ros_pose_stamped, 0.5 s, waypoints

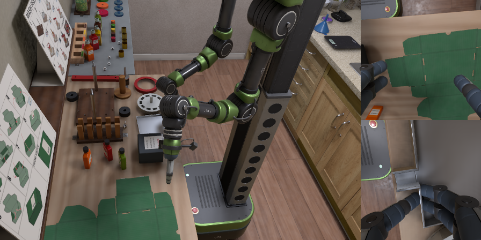R 329 -65 18, 20 -3 -98, 98 8 19, 0, tips 0 -8 144, 12 6 145, -12 6 146. L 404 430 271, 0 0 -100, 16 99 0, 90, tips 0 54 145, 12 -53 147, -12 -53 147. Base. Camera 550 1103 1170, -17 -70 -69, -98 15 9
right_pose: {position: {x: 0.3294, y: -0.0648, z: 0.0177}, orientation: {x: 0.677, y: 0.729, z: 0.058, w: 0.081}}
right_gripper: {position: 0.0000}
right_thumb: {thumb_x: 0.0000, thumb_y: -0.0077, thumb_z: 0.1441}
right_index: {index_x: 0.0115, index_y: 0.0060, index_z: 0.1451}
right_middle: {middle_x: -0.0115, middle_y: 0.0060, middle_z: 0.1460}
left_pose: {position: {x: 0.4043, y: 0.4297, z: 0.2714}, orientation: {x: 0.082, y: 0.997, z: -0.001, w: 0.001}}
left_gripper: {position: 0.0902}
left_thumb: {thumb_x: 0.0000, thumb_y: 0.0543, thumb_z: 0.1452}
left_index: {index_x: 0.0115, index_y: -0.0530, index_z: 0.1468}
left_middle: {middle_x: -0.0115, middle_y: -0.0530, middle_z: 0.1468}
base: {forward: 0.0000, left: 0.0000, turn_left: 0.000}

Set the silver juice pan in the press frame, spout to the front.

right_pose: {position: {x: 0.3268, y: -0.0655, z: 0.0347}, orientation: {x: 0.653, y: 0.704, z: 0.189, w: 0.205}}
right_thumb: {thumb_x: 0.0000, thumb_y: 0.0202, thumb_z: 0.1264}
right_index: {index_x: 0.0115, index_y: -0.0154, index_z: 0.1337}
right_middle: {middle_x: -0.0115, middle_y: -0.0177, middle_z: 0.1323}
left_pose: {position: {x: 0.4037, y: 0.4294, z: 0.2718}, orientation: {x: 0.082, y: 0.997, z: -0.001, w: 0.000}}
left_gripper: {position: 0.0901}
left_thumb: {thumb_x: 0.0000, thumb_y: 0.0546, thumb_z: 0.1452}
left_index: {index_x: 0.0115, index_y: -0.0530, index_z: 0.1461}
left_middle: {middle_x: -0.0115, middle_y: -0.0530, middle_z: 0.1461}
base: {forward: -0.0001, left: -0.0001, turn_left: 0.000}
